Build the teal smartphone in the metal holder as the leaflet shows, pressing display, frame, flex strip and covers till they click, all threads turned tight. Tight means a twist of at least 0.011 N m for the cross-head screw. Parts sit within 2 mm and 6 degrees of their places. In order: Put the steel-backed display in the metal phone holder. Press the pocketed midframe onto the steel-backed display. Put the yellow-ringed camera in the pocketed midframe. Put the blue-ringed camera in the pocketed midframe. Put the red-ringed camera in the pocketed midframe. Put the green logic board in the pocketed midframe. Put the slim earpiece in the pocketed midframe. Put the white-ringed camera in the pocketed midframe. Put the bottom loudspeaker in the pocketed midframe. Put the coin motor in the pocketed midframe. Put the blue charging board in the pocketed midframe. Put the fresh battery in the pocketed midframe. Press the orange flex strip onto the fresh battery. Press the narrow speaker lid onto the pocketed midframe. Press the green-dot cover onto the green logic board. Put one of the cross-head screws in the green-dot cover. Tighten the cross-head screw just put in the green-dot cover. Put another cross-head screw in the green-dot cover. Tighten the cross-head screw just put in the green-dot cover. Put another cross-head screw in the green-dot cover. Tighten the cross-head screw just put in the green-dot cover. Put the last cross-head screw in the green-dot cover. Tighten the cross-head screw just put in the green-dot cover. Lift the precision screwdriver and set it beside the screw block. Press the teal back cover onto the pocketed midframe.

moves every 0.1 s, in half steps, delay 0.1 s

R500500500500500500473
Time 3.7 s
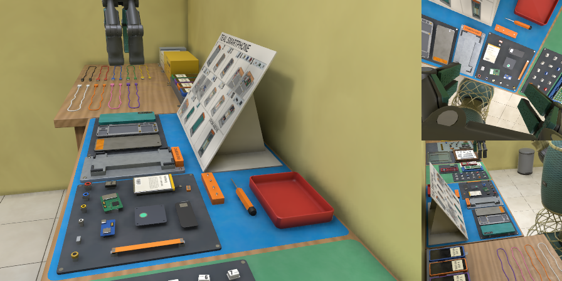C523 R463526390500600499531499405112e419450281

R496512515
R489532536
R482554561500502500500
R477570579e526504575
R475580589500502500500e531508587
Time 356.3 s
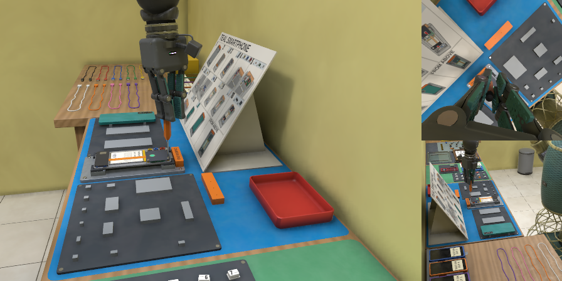C523 R479557416508599493426501433013e427453319

R500500500500526500500
R498500499500524500500
R494498500500524500500
R494498500500524500500
R496500499500514500500
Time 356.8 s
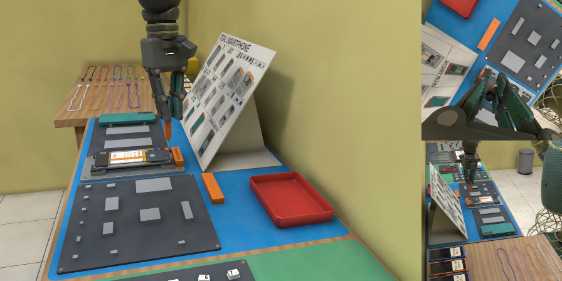C523 R478557416506599490412501452013e425451323

hold
R500500500
hold
hold
R500500500500494500500
R502500501500490500500
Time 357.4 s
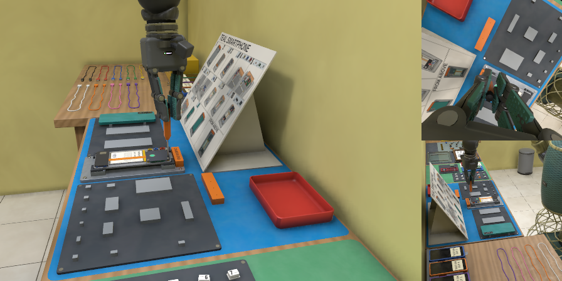C523 R478557416505599490409501458013e423450324

R502496501
R500494500500498500500e504502493
R498492501
R498492501500494500500
R501494504500466500500
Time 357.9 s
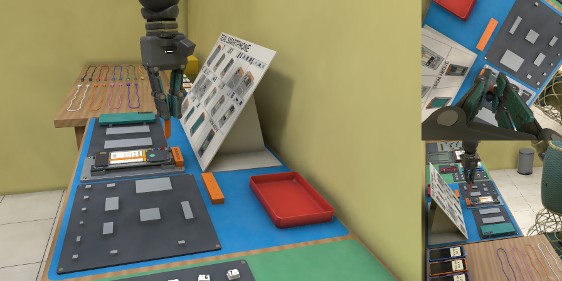C523 R478556416506599490412501453013e424451323

R501498504500436500500e527520466
R503502505500422500500
R503500505500422500500e536530458
R500500506500422500500
R500500506500420500500e535534460
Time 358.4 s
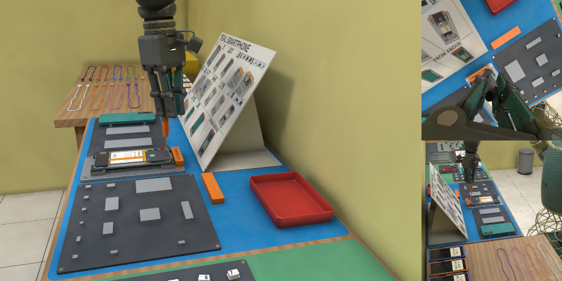C523 R478555417510599495449500414013e431456315

R501502504500420500500
R501502504500420500500e537540462
R500500506500420500500
R500502506500420500500e536544466
R500502506500420500500
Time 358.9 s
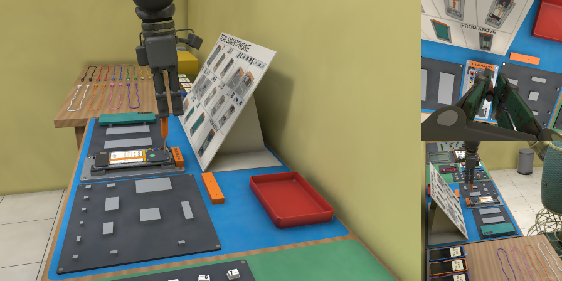C523 R479556418511599503523500403013e440466306

R500502506500426500500e533542476
R499500504500456500500
R499500502500484500500
hold
hold
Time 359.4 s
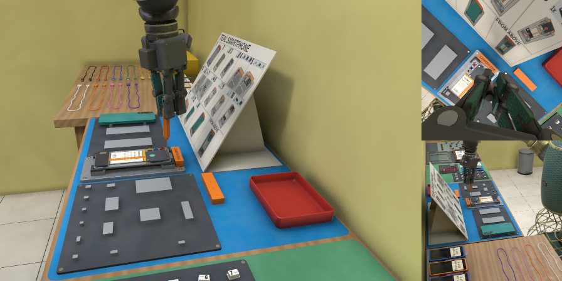C523 R479556420508599508567500426013e447474301

R501498502
R500498506501500498500
hold
hold
hold
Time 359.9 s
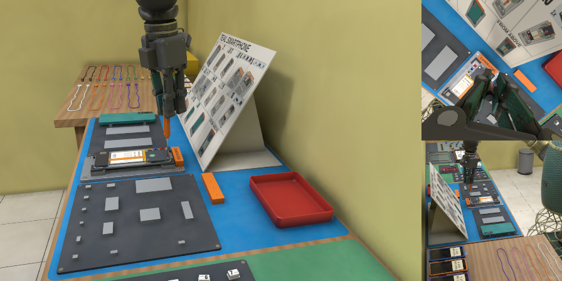C523 R479556420508599508567500426013e447473301

R500502500
hold
R498504499
R498506499
R500506500500508500500
R502504501500516500500
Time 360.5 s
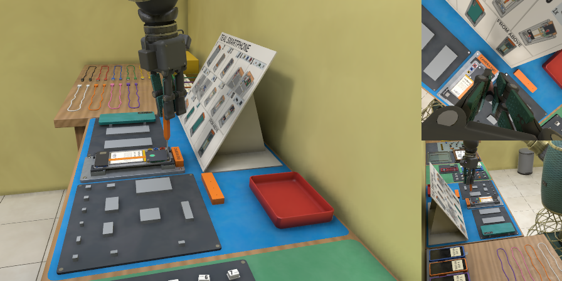C523 R479556420509599508567500426013e447474301

R502504501500518500500
R500502500500518500500
R498502499500518500500e495496503
R499502498502518501500
R501502498501518502500
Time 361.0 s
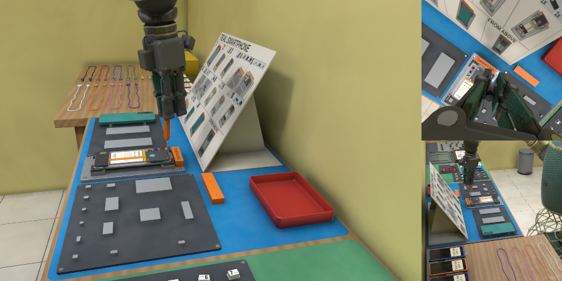C523 R479557420510599506555500416013e445471303

R501502498499518502500
R501502498500518500500
R502502499500520500500
R502502499500520500500
R500500500500498500500
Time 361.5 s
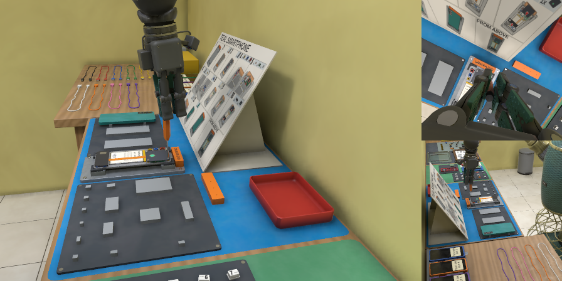C523 R479557419510599505540500408013e443469304

hold
hold
hold
hold
R499500502500494500500
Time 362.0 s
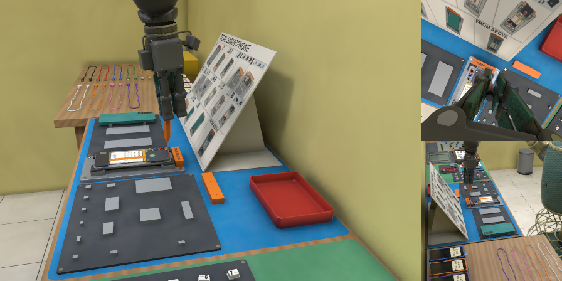C523 R479557419511599505540501408013e443468304

R499500502500488500500
R499498502
R498496501
R498492499
R502488499500502500500
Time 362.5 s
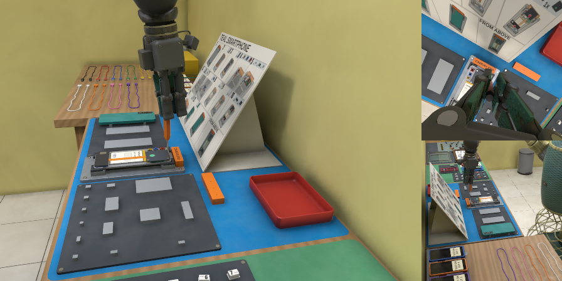C523 R479556419510599506545501411013e443469304

R516480488499510504500e502502492
R530476473496524507500e501502490
R549484455496550515500e502504492
R562496444496574524500e506508493
R565500442497584528500e511514490
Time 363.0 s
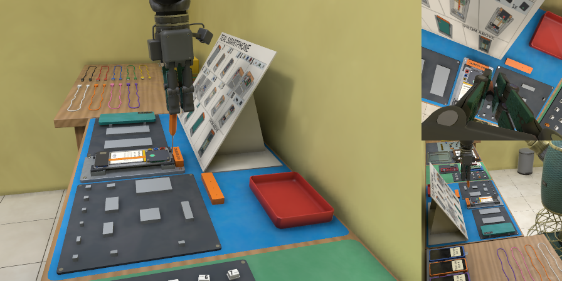C523 R485552414505600502526501403013e443469302

R560500445501586529500e511516482
R554500450506586526500e510518470
R554498452510586525500e507518456
R556500451515586522500e502518443
R556506452520586520500e499516432
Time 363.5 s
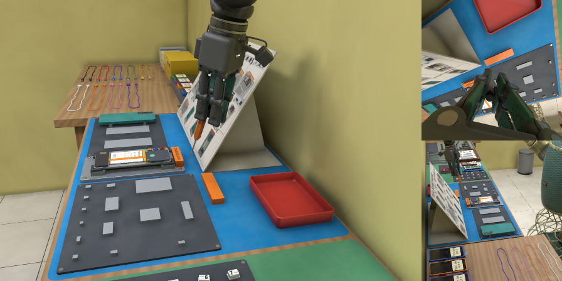C523 R502552399482598511447500415013e446473295

R545534462523584516500e496518427
R532564473522576512500e497520433
R516576488515550506500e501520455
R505568495508524502500e507516481
R502548494497508497500e503504503
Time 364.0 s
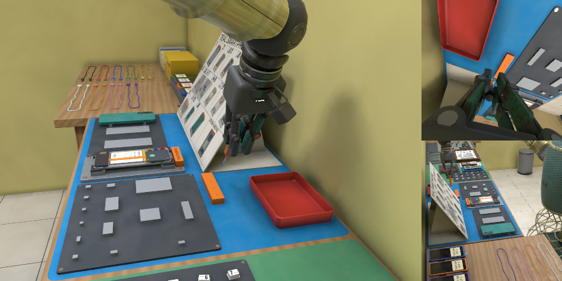C523 R513563391486591540405499469013e446479279

R502530486489502495500
R504516478483500495500
R505518474479498494500
R507518475475498493500
R507520473473500493500
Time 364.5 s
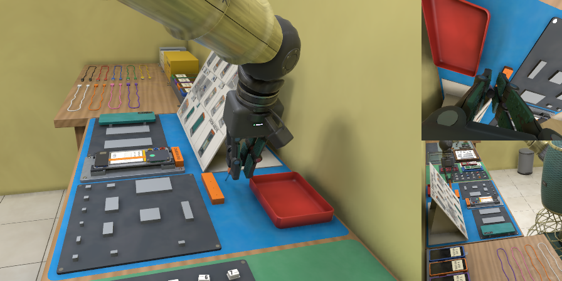C523 R514572386491594532404500472013e445477282

R507526473469500492500e491472551
R507528473467500491500
R507530475467500491500
R504530476468500490500
R505532481470500490500
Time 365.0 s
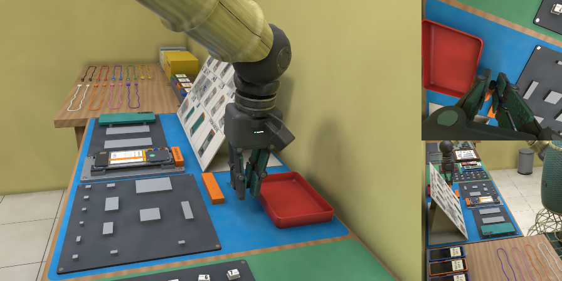C523 R516579379497600507404499473014e443470295

R504530485471498492500e496488569
R503526490475500493500e498494564
R502522494479500494500e498496557
R501516496483500495500e498498547
R501514496486500496500
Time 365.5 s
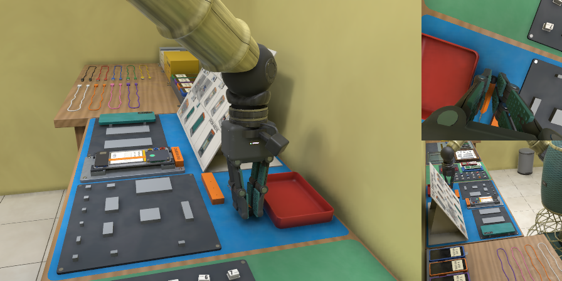C523 R517586375504599485404500472013e442467311

hold
R501510498494500498500
hold
hold
R500500500500500500500
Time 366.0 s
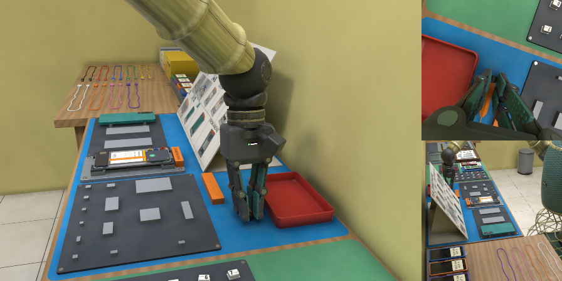C523 R517587374506598480404500472013e441466315

hold
hold
hold
R499500502500500500512
hold
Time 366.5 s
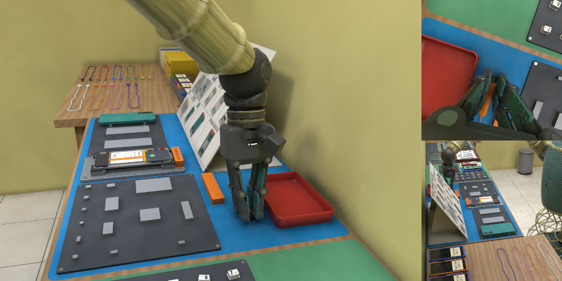C523 R517587374506598480404500472013e441466315

hold
hold
hold
hold
hold
R500494500
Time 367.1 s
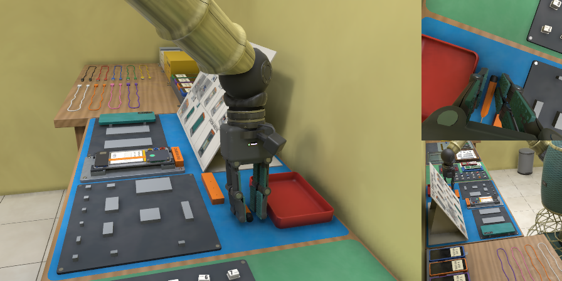C523 R517587374506598480404500472025e441466315

R498488499498500499500
R498474499
R498460499
R500458500
R499470502499500502540e494492492
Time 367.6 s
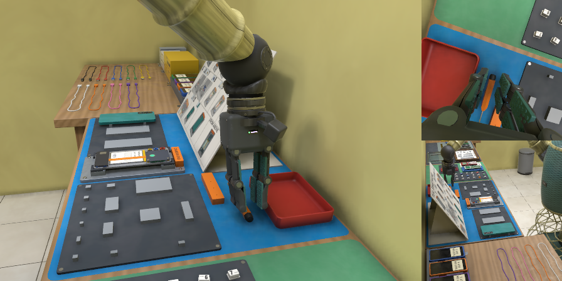C523 R517580374506598479404500472025e439464315

R487478511499498502540e493492494
R468478521500494500540e482482497
R439480538502486501540e472474503
R416490555502480501520e469470507
R405498564504474501500e471472509
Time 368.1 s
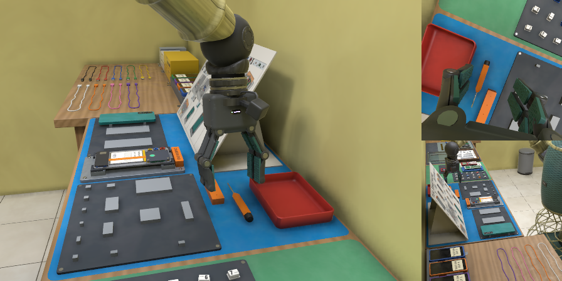C523 R507574380507598480406500465087e435459314

R402500568503470503500e475474510
R406500575503468503500e481484516
R418500586505464503500e490492524
R429502597505462505500e500504533
R440500604505460505500e510512542
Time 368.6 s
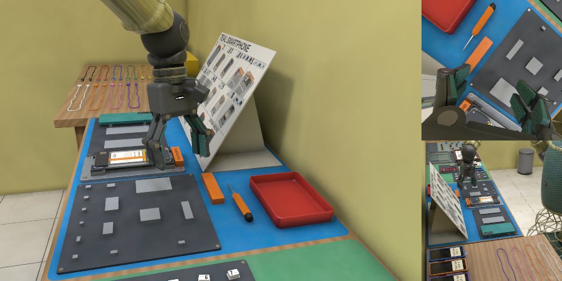C523 R483574401511598486421500439087e428453319

R445502610505458505500e515520545
R447502610505458505500e517522548
R447502608504458507500e518526550
R447500610504456507500e518528552
R447500610505456505500e518532556
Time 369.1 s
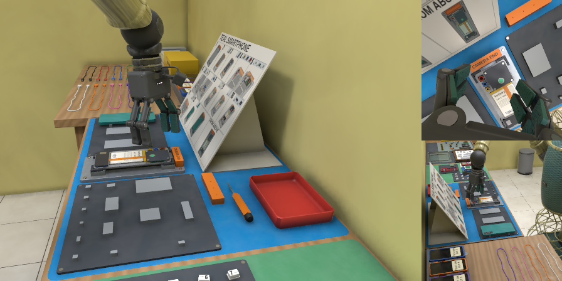C523 R468575430509599493451499413087e431458332

R447502610505458505500e516534560
R447502608502458507500e514538564
R447502608502460507500e512540567
R447500608503462505500e506540572
R445500608503462505500e501542577
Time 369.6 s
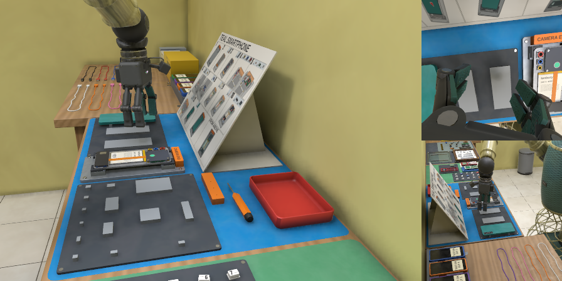C523 R453575459505600498488499401087e434467350

R445502608501466504500e496544580
R447502608501468504500e491546584
R449508600501472504500e485544583
R454516591501478502500e482544578
R466528566501484502500e489540557
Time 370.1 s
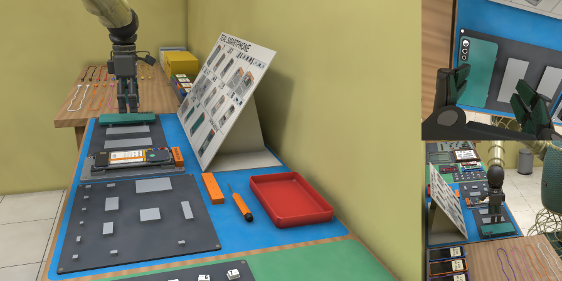C523 R438576488501600499519499402087e432480372

R483540533502490501500e500532531
R498532508502496501500
R501514498
hold
hold
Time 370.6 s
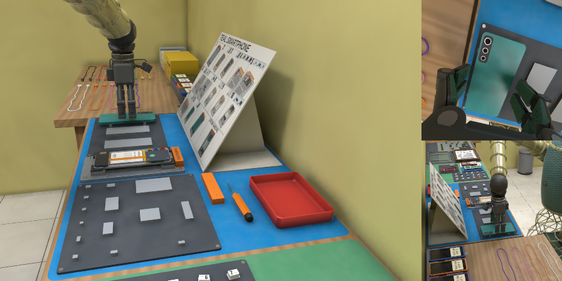C523 R435583495500600499525499403087e431487381

R502510501
R502520501501500498500
R500522500
R498516499
R500508500
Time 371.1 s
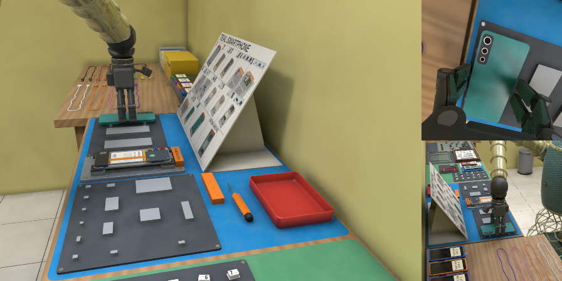C523 R435586495501600500525499403087e431488382

hold
R500500500500500500484
hold
hold
hold
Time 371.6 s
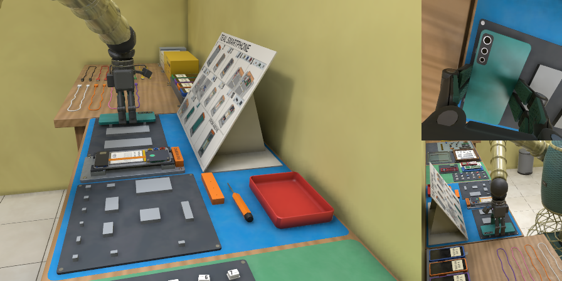C523 R435587495501600500525499403079e431488382

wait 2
R500490500
R500478500
R503458490
R507448475e504472468
R517460436e520466437
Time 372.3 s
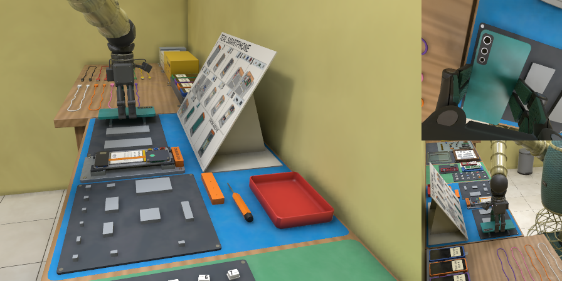C523 R436581493501600500525500403079e431485380

R528482400e532462409
R535494381e535462396
R534498377e532468393
R534500377e528472392
R534500377e524476393
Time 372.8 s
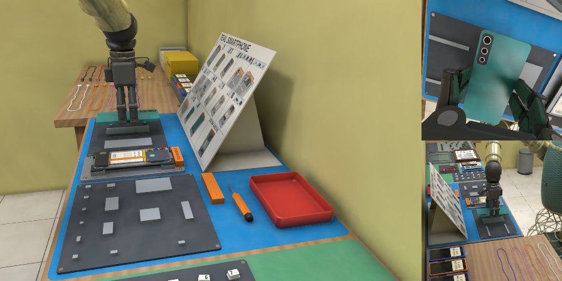C523 R443577465501600501525500403079e438475356

R534500377498502501500e520480392
R534500379e516484391
R535500381e512488390
R533502387e509492395
R526510410e507500419
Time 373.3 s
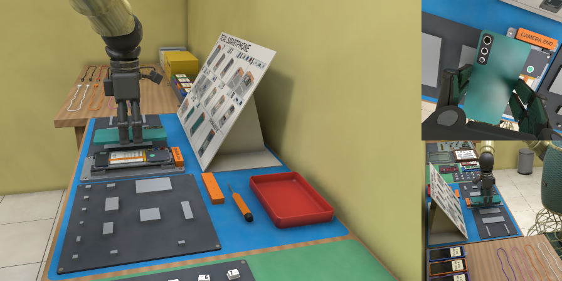C523 R453577433500600500524500403079e443470326

R516518438e505504450
R508522469e505506481
R502516492e505504497
R500508500e501502504
R499502502e499500502
